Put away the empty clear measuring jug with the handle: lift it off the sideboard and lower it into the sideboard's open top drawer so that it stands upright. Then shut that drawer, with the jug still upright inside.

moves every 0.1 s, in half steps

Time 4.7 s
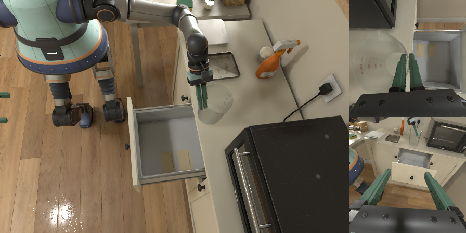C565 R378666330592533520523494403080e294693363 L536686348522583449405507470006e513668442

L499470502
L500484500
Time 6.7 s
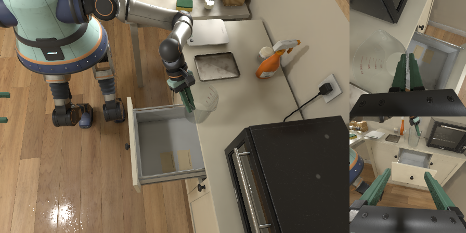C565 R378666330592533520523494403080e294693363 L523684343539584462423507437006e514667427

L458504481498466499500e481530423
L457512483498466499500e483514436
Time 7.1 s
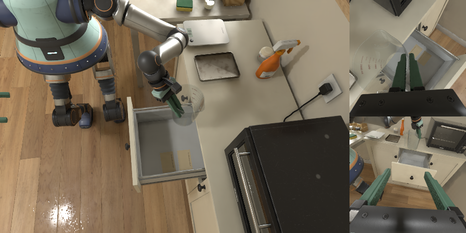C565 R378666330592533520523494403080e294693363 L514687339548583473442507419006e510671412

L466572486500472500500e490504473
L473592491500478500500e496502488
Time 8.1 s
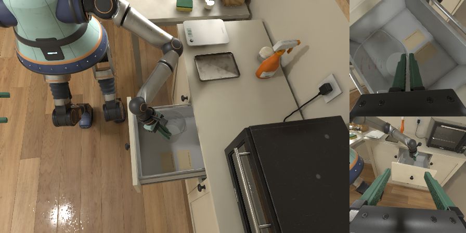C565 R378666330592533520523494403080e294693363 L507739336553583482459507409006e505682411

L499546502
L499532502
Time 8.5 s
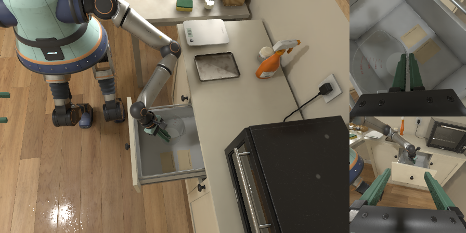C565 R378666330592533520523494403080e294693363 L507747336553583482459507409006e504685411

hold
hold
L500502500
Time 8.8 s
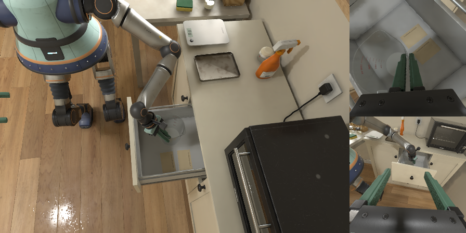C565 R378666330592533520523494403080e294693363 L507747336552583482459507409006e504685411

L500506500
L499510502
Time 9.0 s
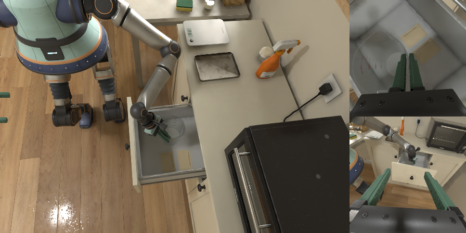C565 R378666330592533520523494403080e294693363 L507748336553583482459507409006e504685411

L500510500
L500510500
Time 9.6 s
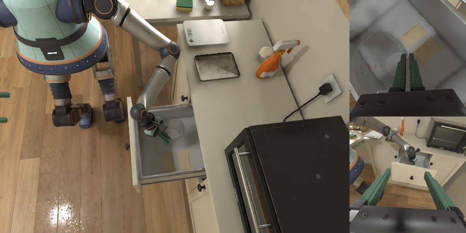C565 R378666330592533520523494403080e294693363 L507750336552583482458507409006e503686411

hold
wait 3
L500498500500500500530
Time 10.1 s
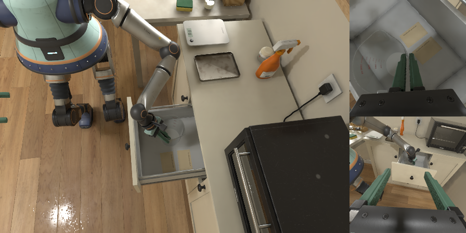C565 R378666330592533520523494403080e294693363 L507750336552583482459507409006e503686411

L500500500
hold
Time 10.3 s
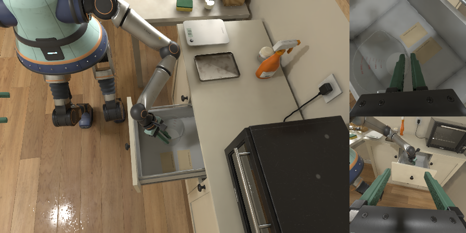C565 R378666330592533520523494403080e294693363 L507750336552583482459507409017e503686411

hold
hold
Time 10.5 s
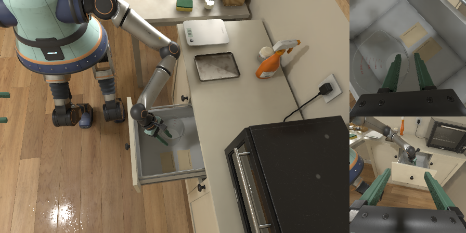C565 R378666330592533520523494403080e294693363 L507750336552583482459507409035e503686411

hold
hold
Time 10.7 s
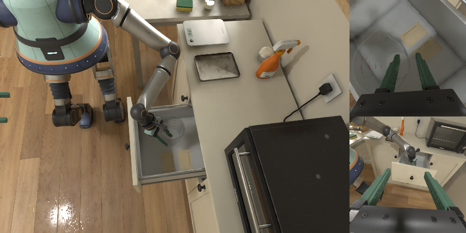C565 R378666330592533520523494403080e294693363 L507750336552583482459507409036e503686411

L499490502
L496476502
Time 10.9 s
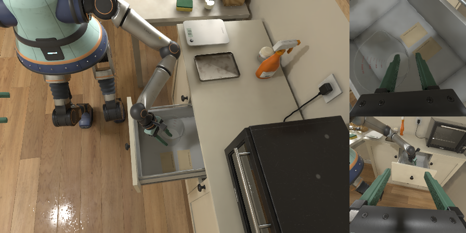C565 R378666330592533520523494403080e294693363 L507748336552583483459507409036e504686411

L492456502
L488436504
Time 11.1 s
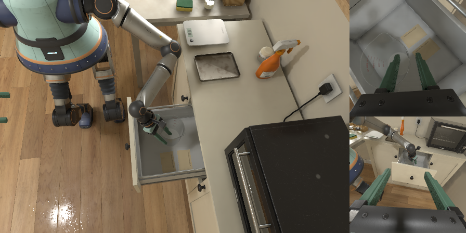C565 R378666330592533520523494403080e294693363 L506743337552583482458507409036e504684411

L485418505
L484408507500500500497
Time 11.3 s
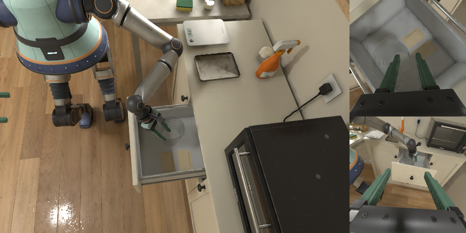C565 R378666330592533520523494403080e294693363 L504733337552583482458507409035e506681411

L476410504500500500497
L465414500500500500497e503470476
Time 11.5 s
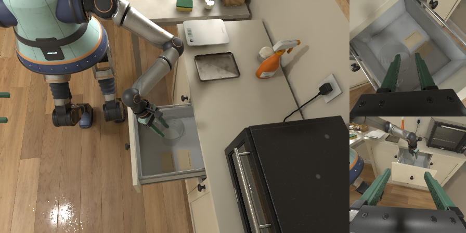C565 R378666330592533520523494403080e294693363 L501723338552583482458506409030e506679410

L447434496500504500500e498466464
L429458490498506499494e491468453
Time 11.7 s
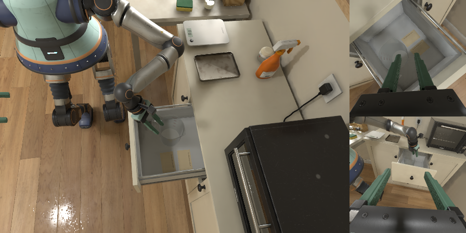C565 R378666330592533520523494403080e294693363 L494717337552583480456506410026e506675407

L415478486498508499500e481474442
L404490481498508499495e472478434
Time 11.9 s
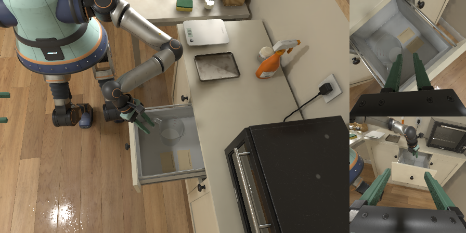C565 R378666330592533520523494403080e294693363 L484715335552583478454505411020e505672400

L400498479497510501500e464472429
L400500479497510501494e457468427
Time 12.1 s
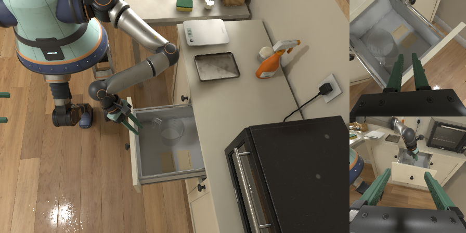C565 R378666330592533520523494403080e294693363 L473715333551582475450504413015e501669392

L406506481496510500500e454468433
L413516482496510500495e453468439
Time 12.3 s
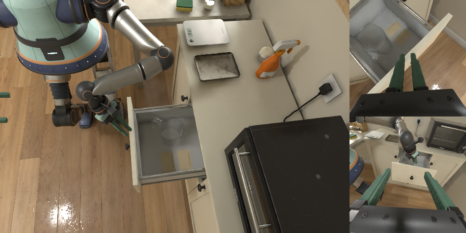C565 R378666330592533520523494403080e294693363 L463716331551581471447503415009e496666385

L431534486497512501500e460476455
L451552489497512501500e471490471
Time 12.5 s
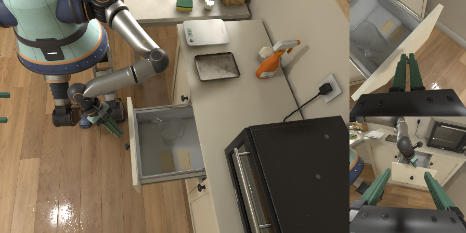C565 R378666330592533520523494403080e294693363 L456720329549581468443502418007e491663379

L476566493496510500500e486512489
L495574497496510500493
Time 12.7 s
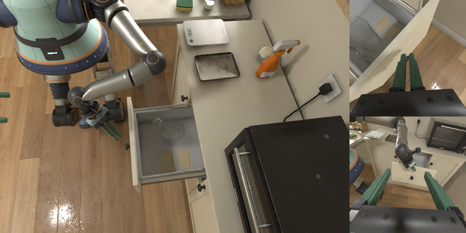C565 R378666330592533520523494403080e294693363 L454728329549580465441501420002e489664378

L504566500497510501500
L506548501
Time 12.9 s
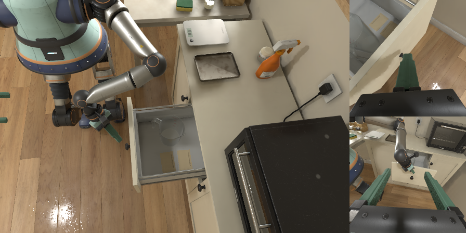C565 R378666330592533520523494403080e294693363 L455734329547580463438501422000e489667379

L504528500499504502500
hold
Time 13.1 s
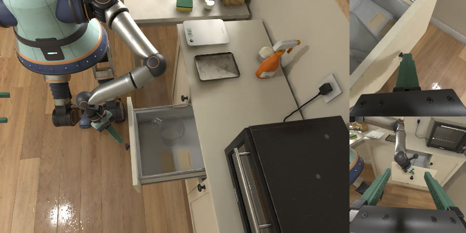C565 R378666330592533520523494403080e294693363 L455737329547580462437500422000e489669379

hold
L502500501
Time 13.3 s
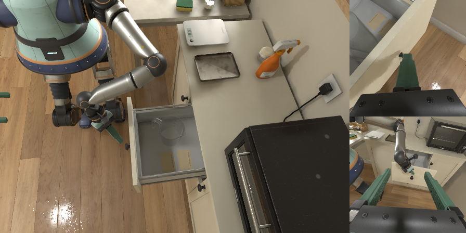C565 R378666330592533520523494403080e294693363 L455737329547580462437500422000e490669380

L515500502498498499500
L530500504
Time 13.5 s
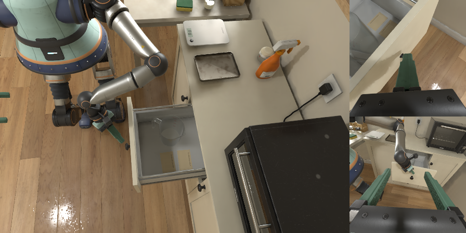C565 R378666330592533520523494403080e294693363 L457737329547580462438500422000e490669380

L541500506498498499500
L547500507499498497500
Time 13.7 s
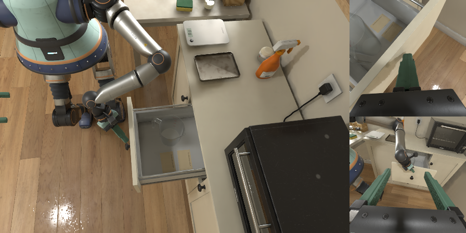C565 R378666330592533520523494403080e294693363 L462737330548579462438500422000e493668383

L560500508499496497500
L582500512499492497500
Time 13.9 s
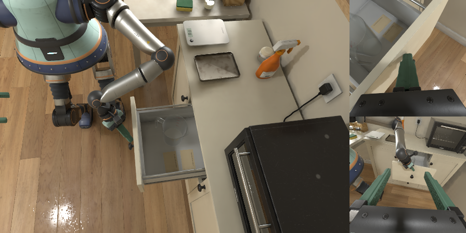C565 R377666330592533520523494403080e294693363 L468737331548579462439499421000e496667386

L595500513498492496500e542482551
L594500515499494495500e539480552
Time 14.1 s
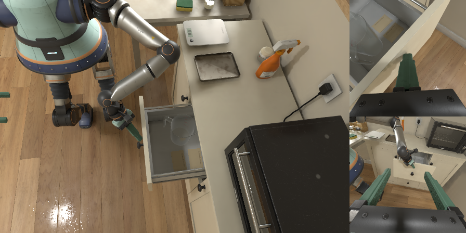C565 R378666330592533520523494403080e294693363 L478737332550578462441499420000e501666392

L597500514499492495500e537484555
L597500514499492495500e531490554
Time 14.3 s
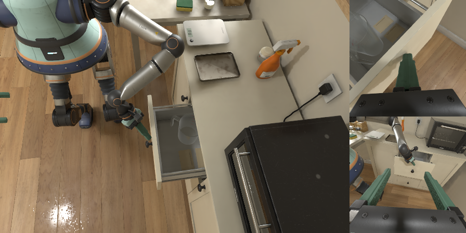C565 R377666330592533520523494403080e294693363 L488737333552577463442500418000e505664398

L597500514497492493500e528490554
L597500514496492495500e524486552
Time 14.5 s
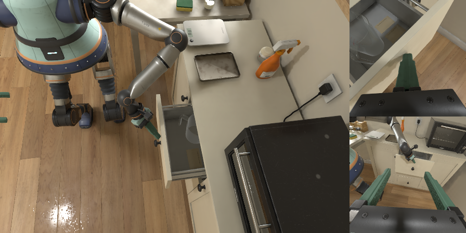C565 R378666330592533520523494403080e294693363 L498737335554576463444499417000e508663404

L597500514498492496500
L598500515499492495500
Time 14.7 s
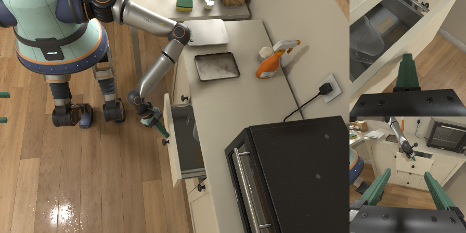C565 R377666330592533520523494403080e294693363 L508737336555575464446499416000e511661409

L596502516499492495500
L591502515499494495500
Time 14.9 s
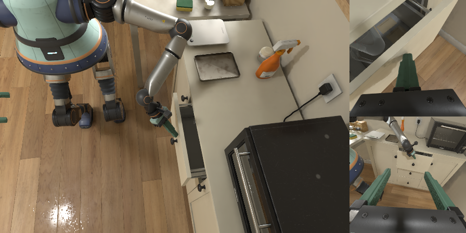C565 R377666330592533520523494403080e294693363 L517737338557574465448499415000e512661414

L583500513499494495500
L570500512499494497500
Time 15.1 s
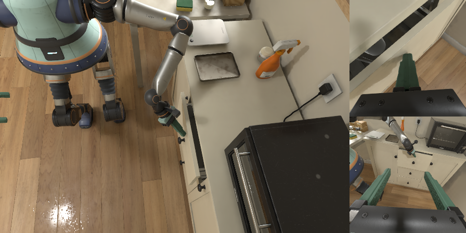C565 R378666330592533520523494403080e294693363 L525737339559573465449500414000e513660418

L550500509499494497500
L535500507
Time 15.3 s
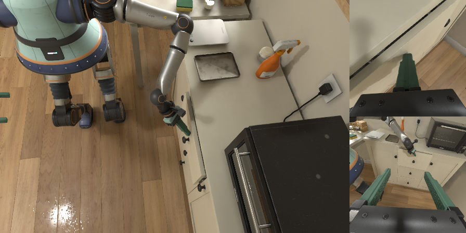C565 R378666330592533520523494403080e294693363 L530737340560572466450500413000e514660420

L527500505
L525500506
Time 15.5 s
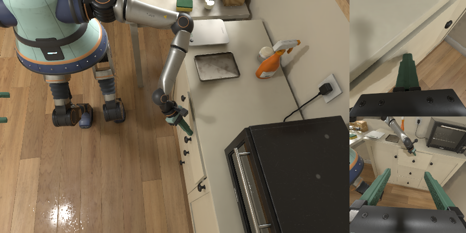C565 R378666330592533520523494403080e294693363 L532737340560572466450500413000e514660421

L519500504
hold
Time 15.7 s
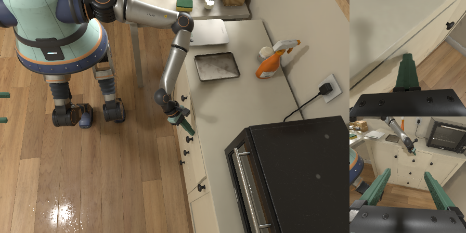C565 R378666330592533520523494403080e294693363 L534737340560572466451500413000e514660421

hold
hold
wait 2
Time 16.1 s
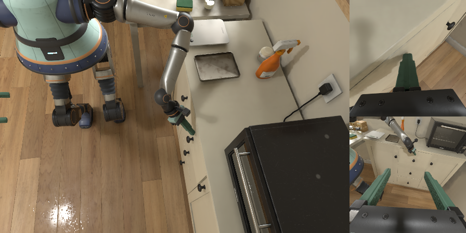C565 R378666330592533520523494403080e294693363 L534737341560572466451500413000e514660421

hold
L498502499
hold
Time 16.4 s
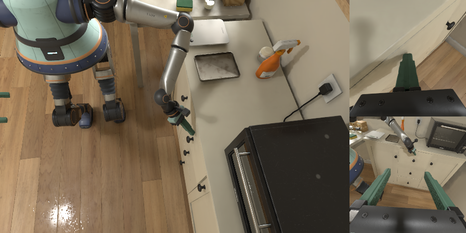C565 R378666330592533520523494403080e294693363 L533737340560572466451500413000e514660421

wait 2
L503500499
L507500500
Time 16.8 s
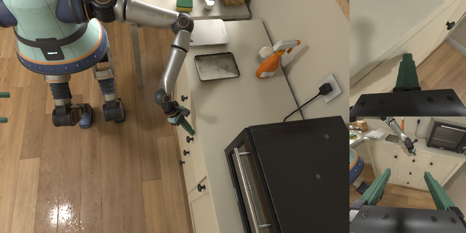C565 R378666330592533520523494403080e294693363 L534737340560572466451500413000e514660421

L511500502
L512500503
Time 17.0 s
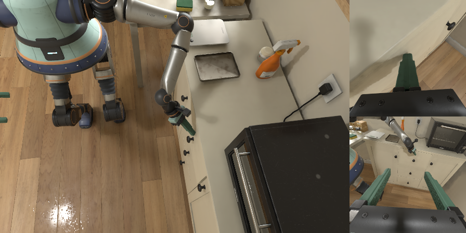C565 R378666330592533520523494403080e294693363 L535737340560572466451500413000e514660421

L512500503
L511498502
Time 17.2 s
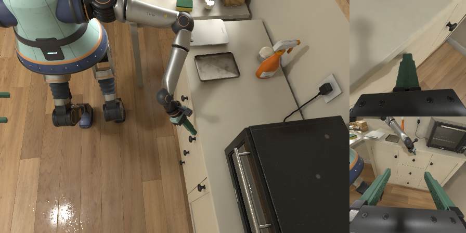C565 R378666330592533520523494403080e294693363 L536737341560572466451500413000e514660422

L511500502
L512500500
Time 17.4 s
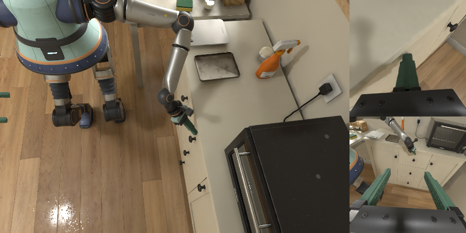C565 R377666330592533520523494403080e294693363 L537737341560572466451500413000e514659422

L516500500
L500502500500500500500
